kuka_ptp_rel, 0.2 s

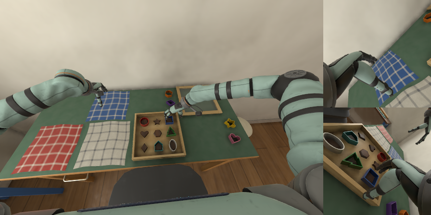R joints 77 53 -100 96 127 -32 -48, 435 -109 866, 1 0 -100, 2 100 0, 70, tips 13 -2 105, 18 80 105, 3 81 106. L joints 49 67 -45 116 73 -87 84, 501 252 998, 0 0 -100, -100 0 0, 81, tips 13 10 103, 18 -89 104, 3 -90 105. Torso joints 303. Base. Head -5 50. Camera 105 -5 1422, 59 -6 -81, -9 -100 1

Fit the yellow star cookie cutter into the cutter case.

R: PTP_REL {A1 -0.30, A2 5.97, A3 -0.60, A4 2.93, A5 2.52, A6 -0.05, A7 -3.18}
R: GRIP(72.2)
L: PTP_REL {A1 -0.02, A2 0.04, A3 0.04, A4 -0.05, A5 0.03, A6 0.08, A7 -0.10}
